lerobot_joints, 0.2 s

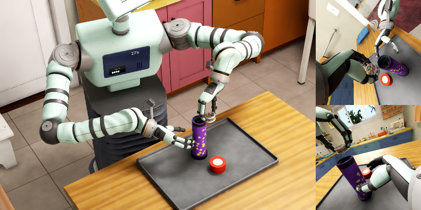R joints 72 38 -50 104 -149 44 -91, 569 92 110, -8 90 -42, 100 9 1, 60, tips 13 3 105, 18 75 105, 3 75 106. L joints 94 67 -49 94 124 -87 12, 590 162 198, 10 6 -99, -47 88 0, 33, tips 13 -16 105, 18 -62 105, 3 -62 105. Torso joints 141. Base. Camera 1823 -345 1270, -77 21 -61, 30 95 -6
{"right_j1.pos": 72.1, "right_j2.pos": 37.7, "right_j3.pos": -50.2, "right_j4.pos": 104.1, "right_j5.pos": -148.9, "right_j6.pos": 44.0, "right_j7.pos": -90.6, "right_grip.pos": 75, "right_thumb_x.pos": 12.6, "right_thumb_y.pos": 2.6, "right_thumb_z.pos": 104.6, "right_index_x.pos": 17.7, "right_index_y.pos": 75.3, "right_index_z.pos": 105.5, "right_middle_x.pos": 3.5, "right_middle_y.pos": 75.5, "right_middle_z.pos": 105.5, "left_j1.pos": 94.1, "left_j2.pos": 66.8, "left_j3.pos": -49.0, "left_j4.pos": 94.1, "left_j5.pos": 123.7, "left_j6.pos": -87.2, "left_j7.pos": 12.0, "left_grip.pos": 41, "left_thumb_x.pos": 12.9, "left_thumb_y.pos": -16.2, "left_thumb_z.pos": 104.6, "left_index_x.pos": 17.8, "left_index_y.pos": -62.3, "left_index_z.pos": 105.4, "left_middle_x.pos": 2.9, "left_middle_y.pos": -61.6, "left_middle_z.pos": 105.4, "t1.pos": 140.9, "forward.pos": 0.0, "left.pos": 0.0, "turn_left.pos": 0.0}

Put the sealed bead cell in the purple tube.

{"right_j1.pos": 72.1, "right_j2.pos": 37.7, "right_j3.pos": -50.2, "right_j4.pos": 104.0, "right_j5.pos": -148.9, "right_j6.pos": 44.0, "right_j7.pos": -90.6, "right_grip.pos": 75, "right_thumb_x.pos": 12.7, "right_thumb_y.pos": 2.3, "right_thumb_z.pos": 104.6, "right_index_x.pos": 17.7, "right_index_y.pos": 75.5, "right_index_z.pos": 105.5, "right_middle_x.pos": 3.5, "right_middle_y.pos": 75.7, "right_middle_z.pos": 105.5, "left_j1.pos": 95.6, "left_j2.pos": 67.4, "left_j3.pos": -49.9, "left_j4.pos": 100.0, "left_j5.pos": 121.3, "left_j6.pos": -86.1, "left_j7.pos": 19.0, "left_grip.pos": 23, "left_thumb_x.pos": 13.9, "left_thumb_y.pos": -32.1, "left_thumb_z.pos": 101.4, "left_index_x.pos": 17.8, "left_index_y.pos": -51.8, "left_index_z.pos": 103.5, "left_middle_x.pos": 3.2, "left_middle_y.pos": -56.8, "left_middle_z.pos": 104.2, "t1.pos": 140.9, "forward.pos": 0.0, "left.pos": 0.0, "turn_left.pos": 0.0}
